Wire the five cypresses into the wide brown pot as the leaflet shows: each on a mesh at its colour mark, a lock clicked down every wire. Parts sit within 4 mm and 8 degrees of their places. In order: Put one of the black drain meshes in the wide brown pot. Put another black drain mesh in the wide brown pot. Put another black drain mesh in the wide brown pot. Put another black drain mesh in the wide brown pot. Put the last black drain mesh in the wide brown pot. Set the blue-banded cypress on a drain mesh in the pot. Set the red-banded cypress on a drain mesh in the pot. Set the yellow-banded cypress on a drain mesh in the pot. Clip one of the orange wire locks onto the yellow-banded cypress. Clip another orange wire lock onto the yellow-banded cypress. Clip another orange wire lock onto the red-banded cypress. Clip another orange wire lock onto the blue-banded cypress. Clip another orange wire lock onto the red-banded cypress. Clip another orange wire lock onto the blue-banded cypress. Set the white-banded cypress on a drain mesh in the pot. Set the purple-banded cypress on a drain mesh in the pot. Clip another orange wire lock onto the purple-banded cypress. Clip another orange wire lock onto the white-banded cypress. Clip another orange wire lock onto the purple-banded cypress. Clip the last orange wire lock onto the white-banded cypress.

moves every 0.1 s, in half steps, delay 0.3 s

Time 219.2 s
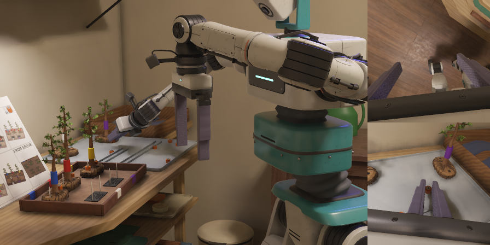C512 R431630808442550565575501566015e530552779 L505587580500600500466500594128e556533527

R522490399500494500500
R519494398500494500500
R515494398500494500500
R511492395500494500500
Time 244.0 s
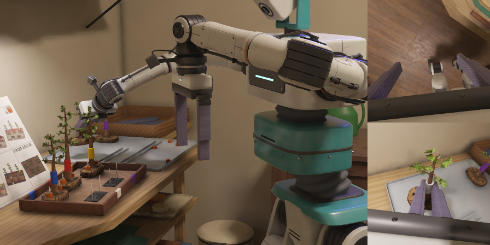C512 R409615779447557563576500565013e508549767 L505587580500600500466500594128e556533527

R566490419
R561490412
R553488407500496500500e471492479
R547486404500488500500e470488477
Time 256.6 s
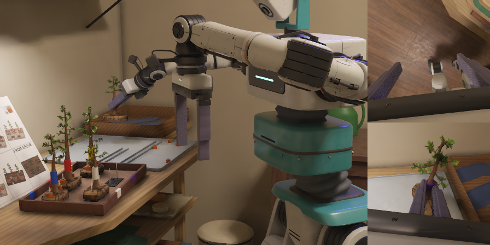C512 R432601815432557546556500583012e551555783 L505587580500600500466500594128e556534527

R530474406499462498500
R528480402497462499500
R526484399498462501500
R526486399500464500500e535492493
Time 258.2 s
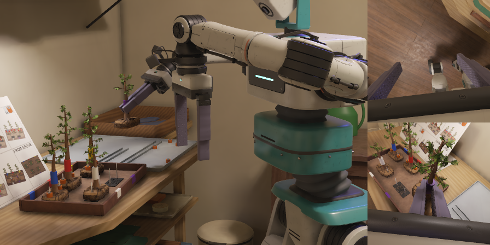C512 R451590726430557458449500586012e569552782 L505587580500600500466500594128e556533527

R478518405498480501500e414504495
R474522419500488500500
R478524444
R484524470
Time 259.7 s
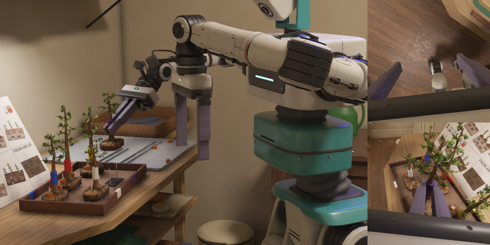C512 R443599692444557440427500569012e537551782 L505587580500600500466500594128e556533527

R500500500
R500510500
R500522500500498500500
R500536500
R502546499498498501500
R502546499
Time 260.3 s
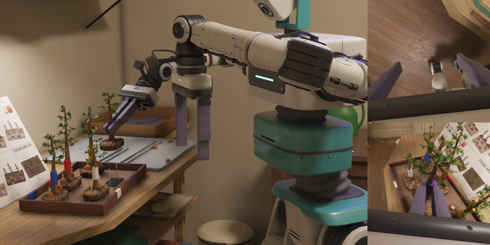C512 R443599692444557440427500569012e537551782 L505587580500600500466500594128e556533527

R501540502
R500534500
R500532500
R500534500
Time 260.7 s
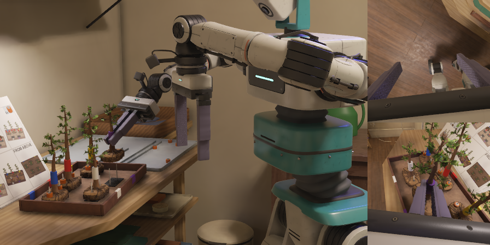C512 R443609692444556439426500568012e536551781 L505587580500600500466500594128e556533527

R501538502
R501540502
R500538500
R500526500
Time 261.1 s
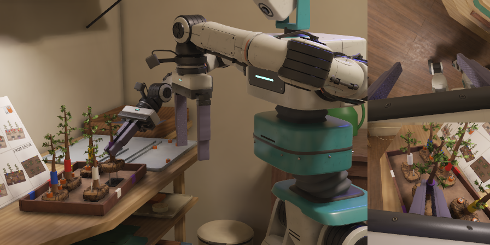C512 R443616692444557439426500568012e533551780 L505587580500600500466500594128e556533527

R500514500
hold
hold
hold
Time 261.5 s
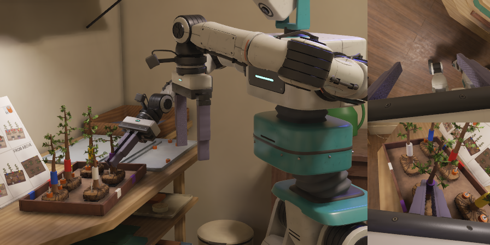C512 R443624692444556439426500568012e530552779 L505587580500600500466500594128e556533527

R500500500500500500513
hold
hold
hold
hold
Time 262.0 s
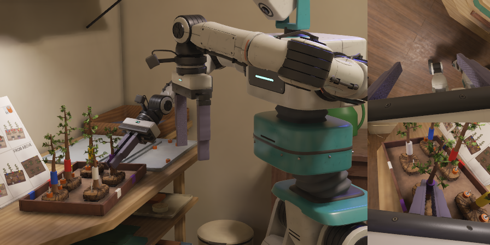C512 R443625692444557439426500568012e529552779 L505587580500600500466500594128e556533527

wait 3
R513490516
R529478530
R551470541e578488520
R567470547e600496520
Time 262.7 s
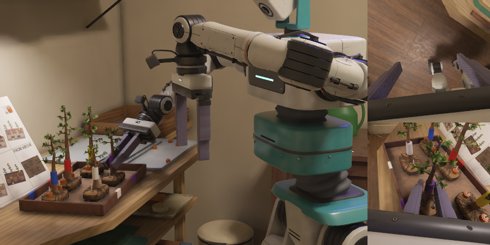C512 R443625692444557439426500568025e529552779 L505587580500600500466500594128e556533527

R574478543500498500500
R573490532
R556496521
R536498513
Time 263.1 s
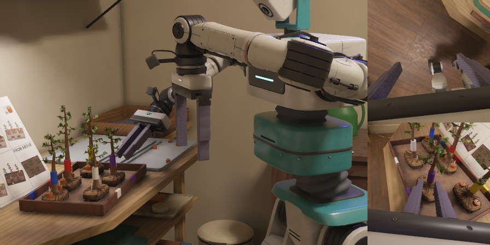C512 R454619701444557440427500568025e546550783 L505587580500600500466500594128e556534527

R517498507
hold
hold
hold
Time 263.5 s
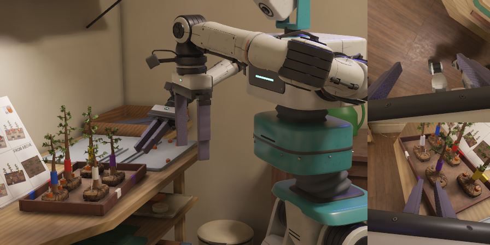C512 R466617707444557439426500567025e564551783 L505587580500600500466500594128e556533527

hold
B499500499
B491500494
B476500486
B461501477
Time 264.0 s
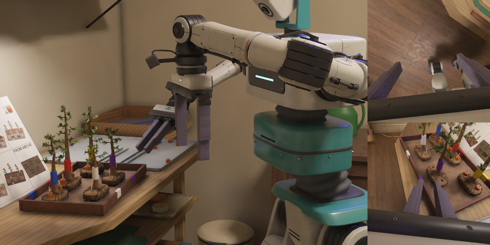C512 R467617707445557439426500567025e564551783 L505587580500600500466500594128e556533527

R506498503 B452501471
B450501469
R500500500 B455501472
B467501479
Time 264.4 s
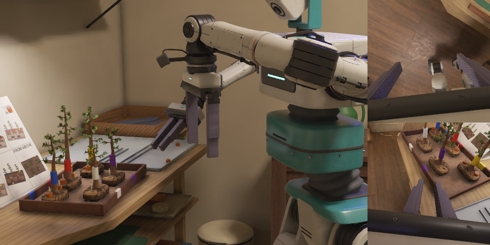C512 R481617717442557442429500571025e579551787 L513587588500600500471500596128e560533532

B483501489
hold
hold
hold
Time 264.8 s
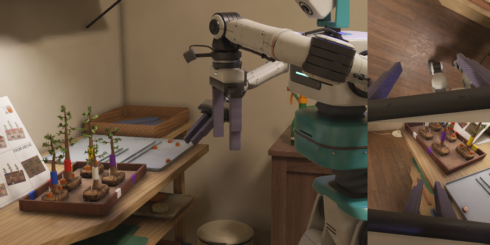C512 R504617731437556447435500576025e609551793 L526587600500600500479500598128e569533540

hold
hold
hold
R492488511502510499500
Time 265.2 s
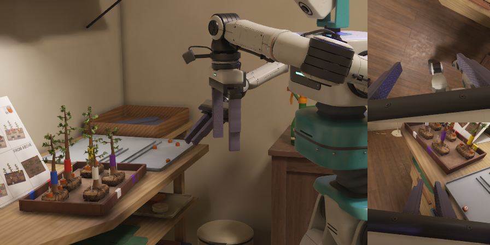C512 R504617730437557447435500576025e610551793 L525587600500600500479500598128e569533540

R486478521501520497500
R485482519503522496500e485448501
R485490515501520497500
R485494515499522498500
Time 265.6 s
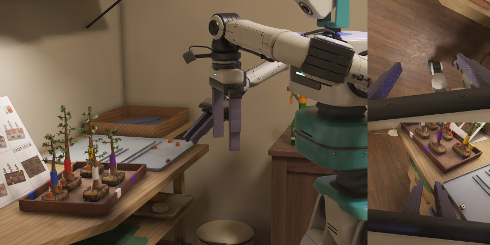C512 R503616732435557450439500580025e610549793 L525587600500600500479500598128e569533540

R482496525501528497500e515546499
R476498533503534496500e511558499 Le500502500
R474502536503536496500e502562499
R474504536501536497500
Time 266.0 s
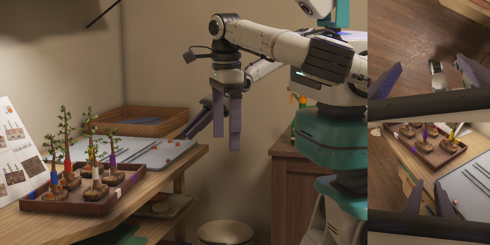C512 R499613736429559462453500589025e609544793 L525587600500600500479500598128e569533541

R477506534500536496500
R478508532502536495500
R478510532502536495500
R480514531500536496500
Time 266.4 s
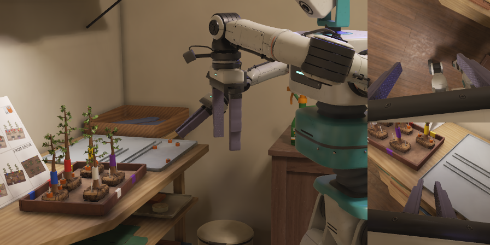C512 R494614744423562483479500598025e609557793 L525587600500600500479500598128e569533540

R482516530500534496500e437490508
R482518530500534496500e427476506
R482526525500534496500e415472501
R478530523498534496500e411472497
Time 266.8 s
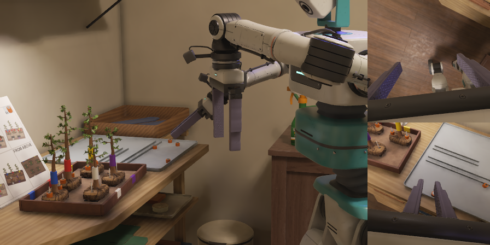C512 R489617750424565505506500600025e599561794 L525587600500600500479500598128e569533540

R481534516499522498500e431480493
R485532510e459490494
R493522504
R498508501
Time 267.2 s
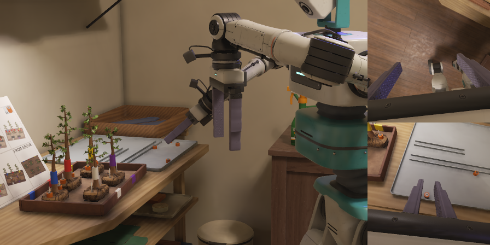C512 R484622756429567523530500595025e581555795 L525587600500600500479500598128e569534541

hold
hold
hold
hold
R499500498
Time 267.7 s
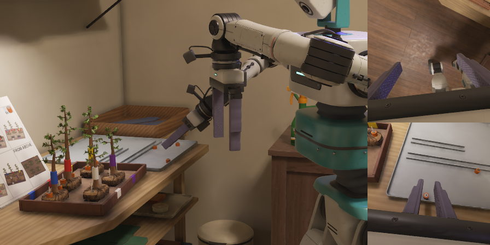C512 R483626757429567524532500595025e576554794 L525587600500600500479500598128e569534541

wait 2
R500508500
R500516500
R500530500
R500540500
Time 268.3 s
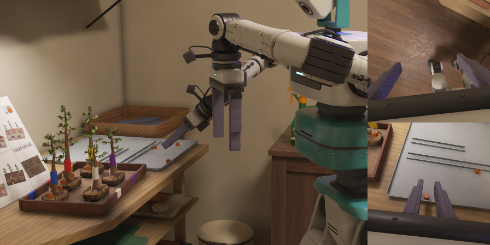C512 R483626757429567524532500595025e576554794 L525587600500600500479500598128e569534541

R500540500
R500534500
R502522499
R502512499
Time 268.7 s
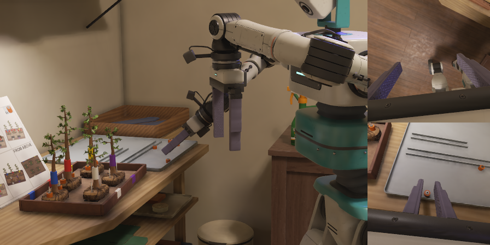C512 R483632757429567524532500595025e572553793 L525587600500600500479500598128e569534541

R500504500
hold
R500500500500502500475
hold
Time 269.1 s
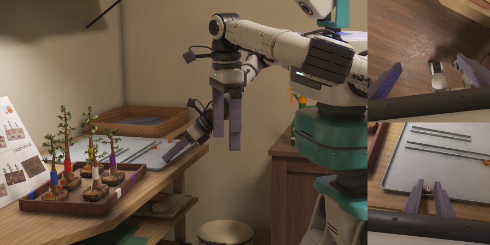C512 R483638757429567524532500595025e569554792 L525587600500600500479500598128e569534541

hold
hold
hold
hold
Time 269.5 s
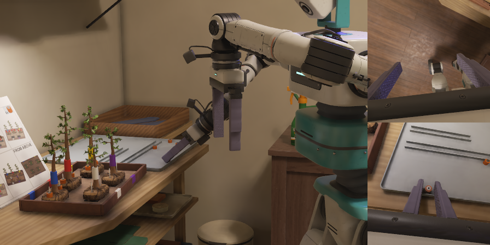C512 R483638757429567524532500595025e568554792 L525587600500600500479500598128e569534541

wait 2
R501476497
R497454495499496498500
R474448484500486500500
R448452473500474500500
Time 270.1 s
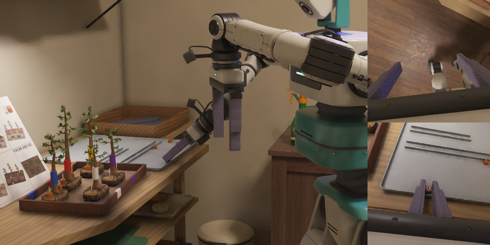C512 R483637756430567524532500595014e568554792 L525587600500600500479500598128e569534541

R438468471500468500500
R439482469500466500500
R441486468500464500500
R441488465500464500500
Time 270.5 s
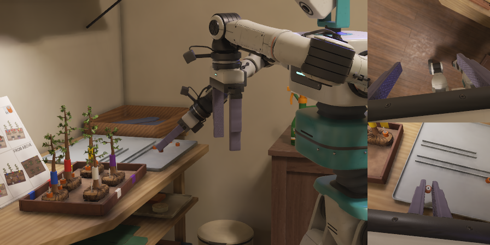C512 R475626752427567514519500598014e572553793 L525587600500600500479500598128e569534541

R444490461498464501500
R448490460499464503500
R450488456501466502500
R455486449500466500500
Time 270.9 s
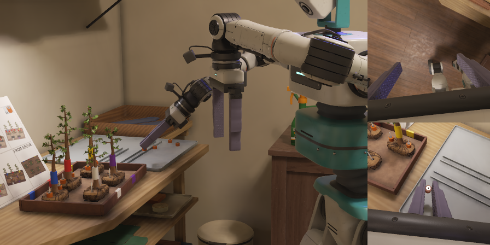C512 R462624745426568494492500600014e568552792 L525587600500600500479500598128e569534541

R462486443500464500500
R471486440500464500500
R485486436500464500500
R495486430500464500500
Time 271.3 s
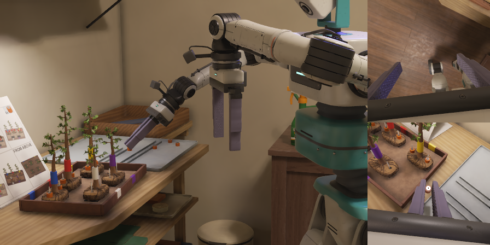C512 R451621734430567474466500594014e560551789 L525587600500600500479500598128e569534541

R506488429500464500500
R512494428500466500500
R503506427500470500500
R492518428500478500500
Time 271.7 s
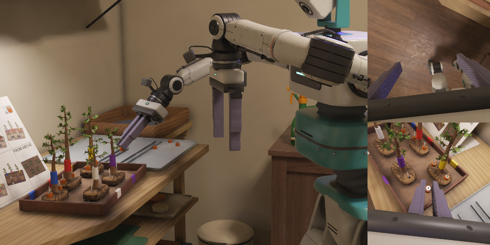C512 R448618719440567456441500581014e552549785 L525587600500600500479500598128e569534541

R482520444500488500500e457504468
R480514465e468500474
R488506486e485500488
hold
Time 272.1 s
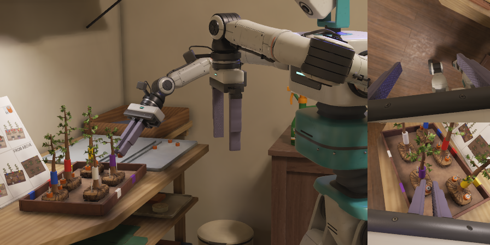C512 R448620704450567445427501568014e544551779 L525587600500600500479500598128e569534541

hold
hold
R500504500
R500508500
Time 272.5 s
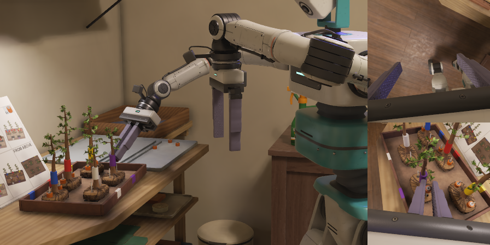C512 R446621701450567445426500568014e539551776 L525587600500600500479500598128e569534541

R501516502
R501526502
R500532500
R500536500
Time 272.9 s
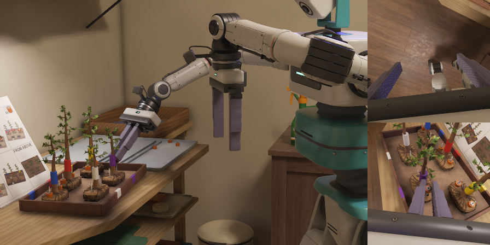C512 R446622701450567445426500568014e539551776 L525587600500600500479500598128e569534541

R500534500
R501532502
R505542504502500499500
R505554506
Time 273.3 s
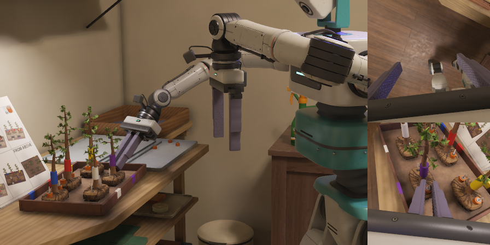C512 R446629701450567445426500568014e538554775 L525587600500600500479500598128e569534541

R505556506
R505550506
R505544506
R505534506
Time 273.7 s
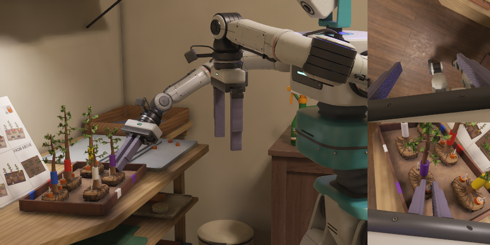C512 R446631701448564444426499568014e539557775 L526587599500600500479500598128e569533541

R505518504e493484495
R504504503
R501498502
R501492502
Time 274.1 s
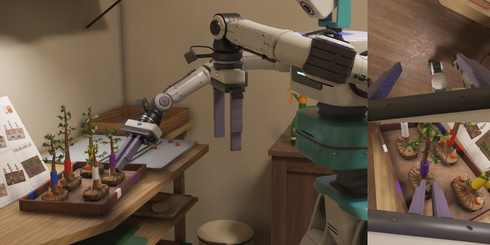C512 R446631701448564444426499568014e539557775 L525587599500600500479500598128e569534540

hold
hold
hold
R501496502500500500510
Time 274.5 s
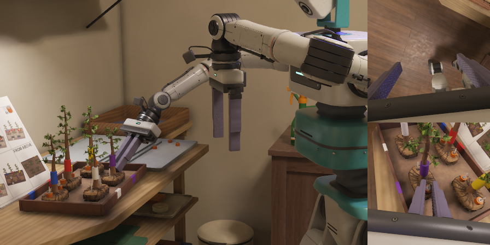C512 R446631701450567445426500567014e538555774 L525587600500600500479500598128e569533540

R501500502500500500506
hold
hold
hold
hold
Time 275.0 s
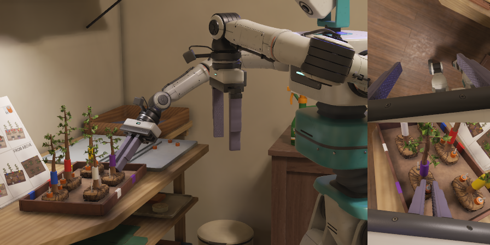C512 R446631701449566445426500567014e538555774 L525587600500600500479500598128e569533541

hold
hold
R515488515
R528474533500502500505
R539466554498502501500
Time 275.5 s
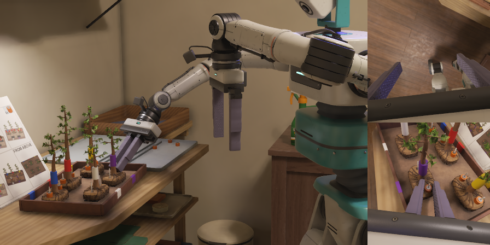C512 R446631701450567445426500567020e538555774 L525587600500600500479500598128e569533541

R545464569498504501500
R544470581496508502500
R542480586496510505500
R540488590496512505500
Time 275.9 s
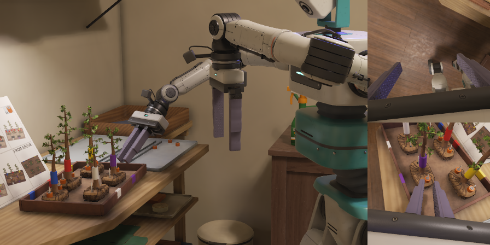C512 R453625710448566446427500569024e546553781 L525587600500600500479500598128e569533540

R538492591497512504500
R537494593496512502500
R535494594495512503500
R535496594496512505500e574504512
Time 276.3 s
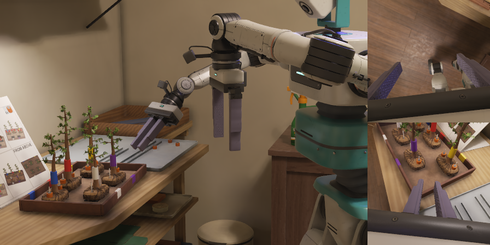C512 R462621730442563449434500575025e564552791 L525587600500600500479500598128e569533540

R537496593498512505500e572512508 Le500502500
R537494593497512504500
R534494593496512505500
R535496594497512504500
